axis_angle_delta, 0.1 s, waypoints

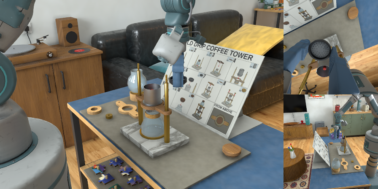R 567 51 211, -2 -4 -100, -60 -80 5, 56. Base. Camera 44 -644 542, 45 80 -39, 86 -50 -4

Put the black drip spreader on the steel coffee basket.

position: -6.4 2.2 2.1; rotation: 0.00 0.03 -1.00 15.6; gripper: 4.8
base: 0.0 0.1 0.0
